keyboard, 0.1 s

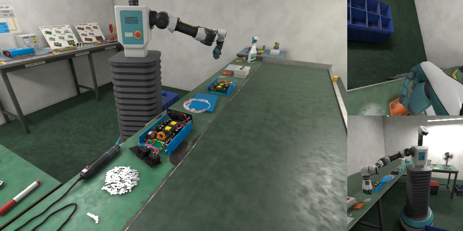R 388 428 1817, 19 95 -25, -26 29 92, 0, tips 18 39 106, 19 54 108, 7 45 64, -10 41 58, -22 42 52. Base. Camera 556, 0 48 88, 100 0 0

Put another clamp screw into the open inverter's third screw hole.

> a6 w1 q4 j1
